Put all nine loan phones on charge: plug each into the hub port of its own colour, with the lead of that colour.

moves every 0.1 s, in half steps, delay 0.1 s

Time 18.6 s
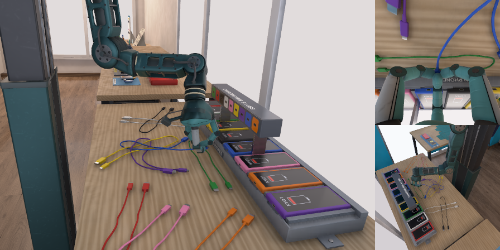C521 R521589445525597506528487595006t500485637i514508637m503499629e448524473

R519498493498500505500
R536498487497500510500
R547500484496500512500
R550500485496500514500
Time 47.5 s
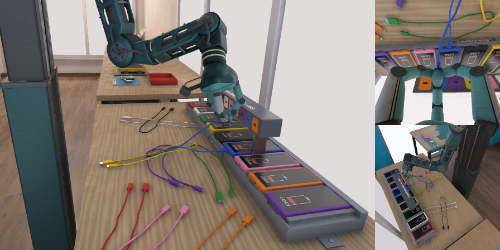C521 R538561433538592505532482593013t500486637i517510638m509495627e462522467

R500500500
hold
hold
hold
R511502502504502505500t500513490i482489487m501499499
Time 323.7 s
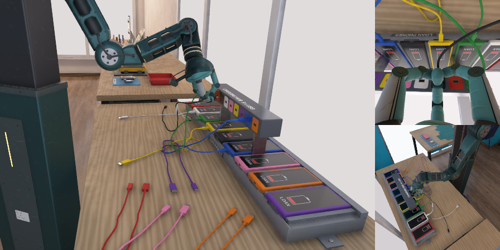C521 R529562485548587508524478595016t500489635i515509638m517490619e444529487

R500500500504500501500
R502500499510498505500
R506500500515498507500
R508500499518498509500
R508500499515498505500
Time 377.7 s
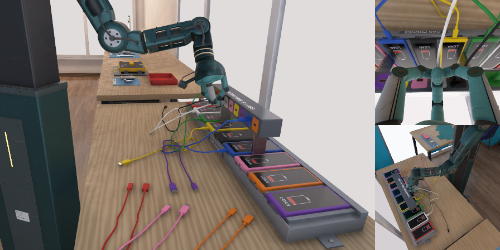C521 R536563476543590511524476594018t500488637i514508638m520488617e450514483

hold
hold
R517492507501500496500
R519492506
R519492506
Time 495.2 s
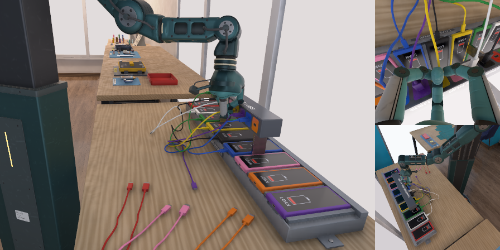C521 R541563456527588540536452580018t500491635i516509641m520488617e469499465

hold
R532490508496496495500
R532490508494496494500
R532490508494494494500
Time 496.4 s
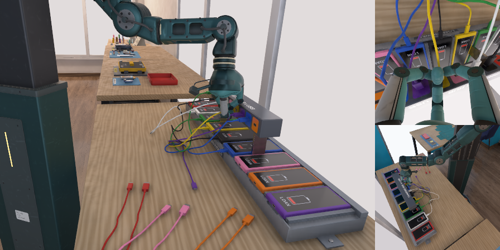C521 R541563455531588535532455583018t500491635i516509641m520488617e466502466

R530484508501504485500
R530484508501504485500
R530482508500504487500
hold
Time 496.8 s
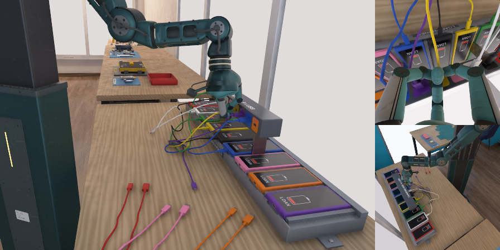C521 R541563455537586535533452582018t500491636i516509641m520488617e463505467

R532484508499500492500
hold
hold
hold
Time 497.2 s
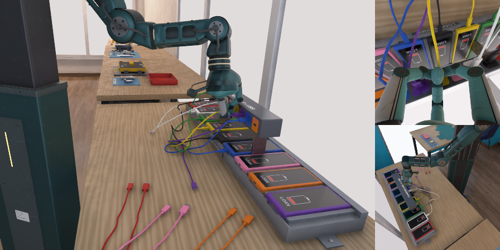C521 R542563456539585535533452581018t500490636i516509641m520488617e462505467

R528486507
R530486507500498494500
R532486508499498492500
R532488508
hold
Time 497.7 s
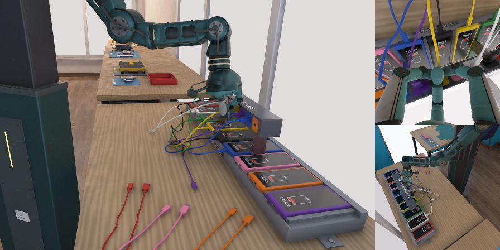C521 R542563456540585534533452581018t500490636i516509641m520488617e462506467

R532486508500498494500
hold
hold
R534488507
hold
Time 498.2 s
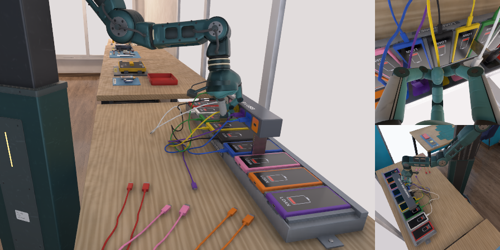C521 R542563456540585535533452581018t500490636i516509641m520488617e462505467

R536490506499498492500
hold
R537490508
R537490508500498494500
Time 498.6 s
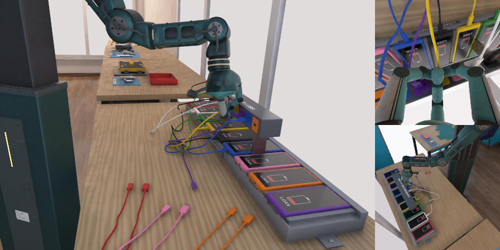C521 R542563456541585534533451581018t500491635i516509640m520488617e462506467

hold
hold
R537486508
R537484508497498492500
R537482508495498493500
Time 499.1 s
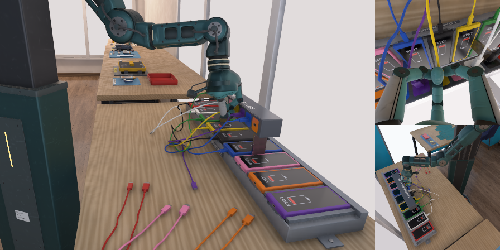C521 R543563456541585534533452581018t500490635i516509640m520488617e462506467

R537480508
R537480508497496492500
hold
hold
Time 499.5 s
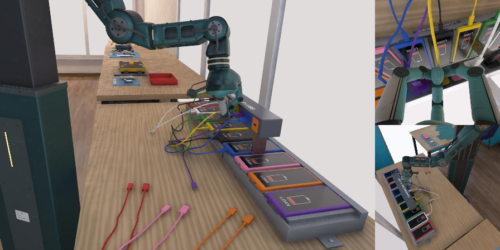C521 R543563456541585533533453582018t500490636i516509640m520488617e462506468

R536482506494498489500
R534482507490500484500
R534482507489500481500
R532480508489500481500
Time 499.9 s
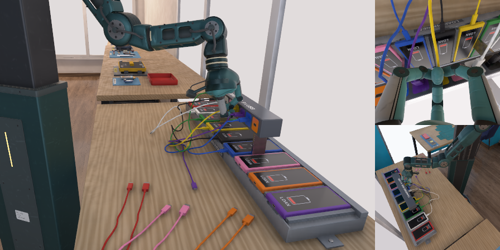C521 R543562456546584528531455584018t500490636i516509640m520488617e459509470

R532480508490498482500
R532482508490498484500t500524479i465480461
R532482508494498487500
hold
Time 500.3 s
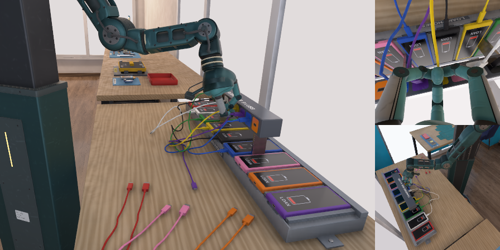C521 R543562456551583524529457586018t500489637i515509640m520488617e455512471

hold
R532482508497496497500
R534482505496496501500
R534482505498496505500
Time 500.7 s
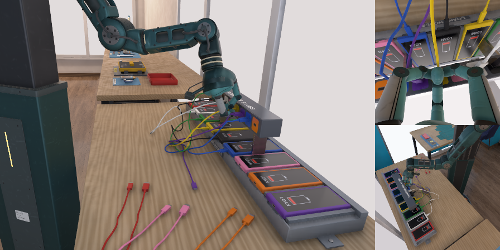C521 R543562456549584523530458586018t500489637i515509640m520488617e456511471

R534482505498496505500
R534484505496494506500
R534484505495494504500
hold
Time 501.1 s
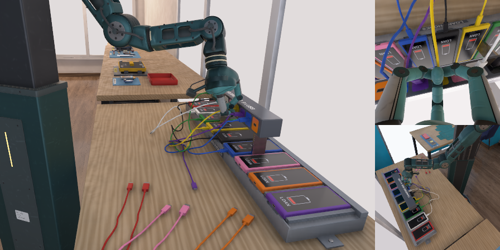C521 R543562456543587523532461586018t500489636i515509640m520488617e460508471

hold
R534488507
R534492507
R534494507
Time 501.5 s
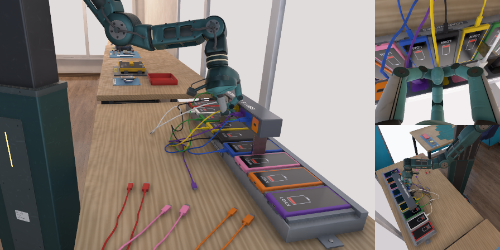C521 R543562456543587523532462587018t500490636i515509640m520488617e460508471

R534498507
hold
hold
hold
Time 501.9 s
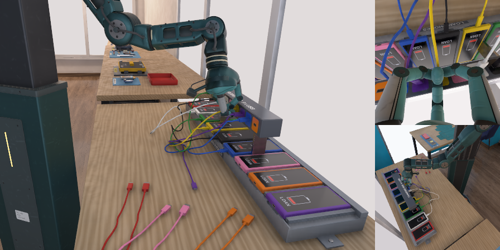C521 R543563455543587523532462587018t500490636i515509639m520488617e460508471

R525498506499496498500
R517498505
R508500504500498500500
R501500502
R496502499501498502500
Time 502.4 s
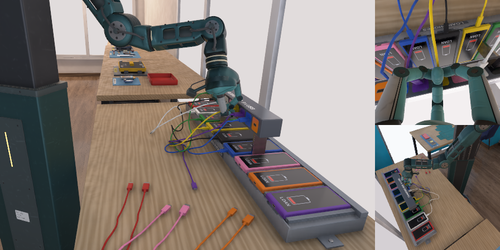C521 R543563455543587523532461586018t500490636i515509640m520488617e459509471

R492502501
R492502501
hold
hold
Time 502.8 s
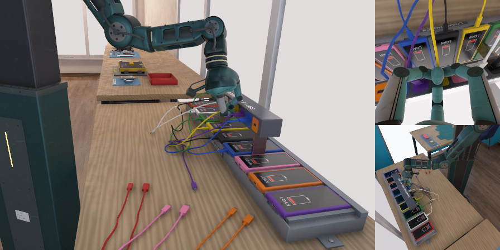C521 R542563455543587524532461586018t500490636i515509640m520488617e459509471

R498502501496496501500
R502500499494494500500
R506498500493492498500
R513498500492492496500
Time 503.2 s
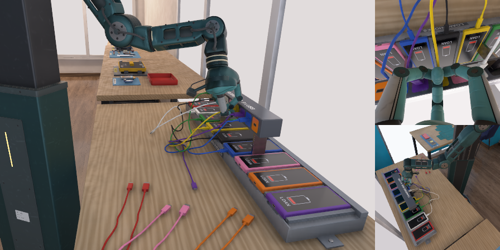C521 R542563455542588522530463588018t500490636i515509640m520488617e459509471

R516498499494492496500
R521496499495492498500
R523496498495490498500
R525496498494490496500
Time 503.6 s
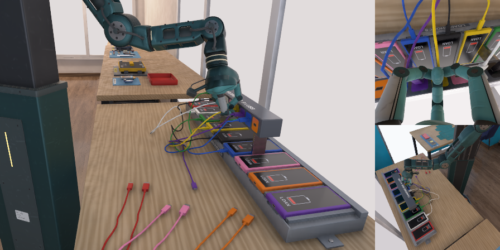C521 R542563456542588521528465589018t500490636i515509640m520488617e459508471

hold
R525496498495492498500
hold
hold
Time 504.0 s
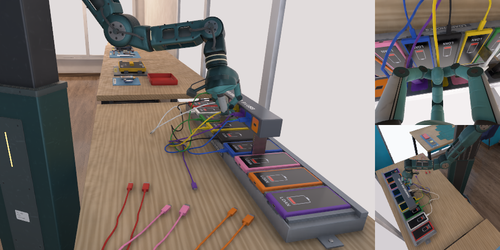C521 R542563456542588520528466590018t500490636i515509640m520488617e459509472

R518496498499494498500
R511496496500498500500
R505498496501500502500
R499498496501500502500
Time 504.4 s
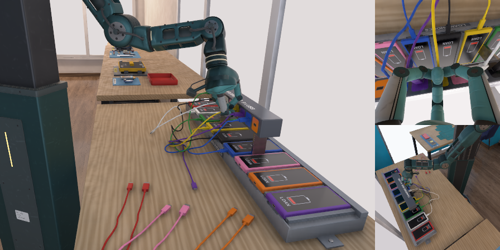C521 R542563455542588520530465589018t500490636i515509640m520488617e459509472

R492498496500500500500
R490500497500500500500
R489500498501500502500
R486500496501500502500
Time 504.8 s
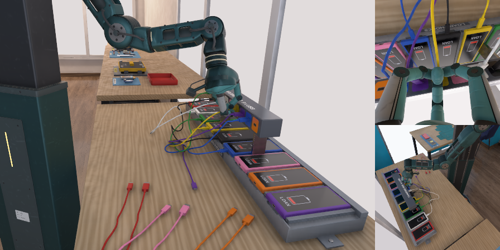C521 R542563455543588521532464588018t500490637i515509640m520488617e458510472

R486500496501500502500
hold
hold
R486502496505500502500
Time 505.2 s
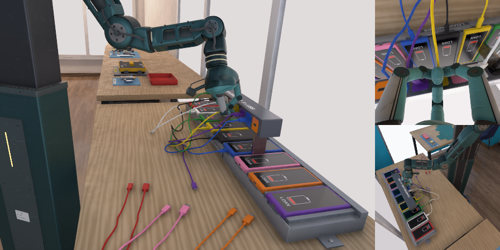C521 R542563455543588521532464587018t500490637i515509640m520488617e458510472

R488502496510500503500
R488502496511500502500
R489502498511500502500
R489502498511498502500
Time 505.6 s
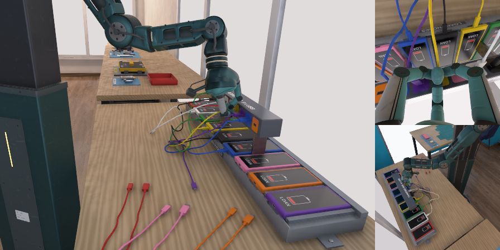C521 R542563455542587527533458585018t500491636i516509641m520488617e459509470

R489502498510498503500
hold
R487502498503500501500
hold
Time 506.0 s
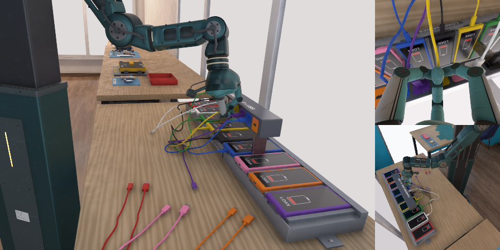C521 R542563455542586531533454583018t500491636i516509641m520488617e460508468

hold
R500498500t500520482i466480464m498501503
R510496503500500500500t500510490i476486478m486508511
R508494504495500493500t500498498i491495492m471516518
R505494502489502487500t500494501i498499496m469518517
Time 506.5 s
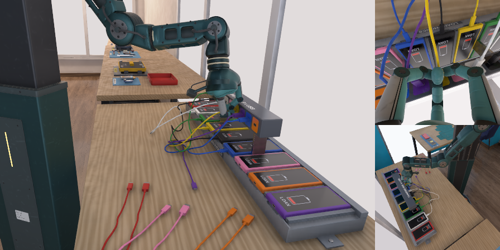C521 R542563456541586531533455583015t500490636i516509641m516491620e460508469

R503496501482502485500t500494501i498499495m467519517
R503498503479500488500t500496500i497498494m467519516
R510498503485500493500t500498499m468518514
R518496504m469518512
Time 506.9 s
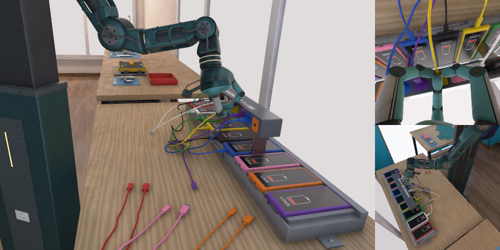C521 R539562455549585520531462587009t500483637i515508636m497502629e453513472

Rt500501500m471517512
Ri500500501m471517512
R523498507497498499500t500497500i504502502m467519511
R512504504495498498500t500496500i504503501m473515509
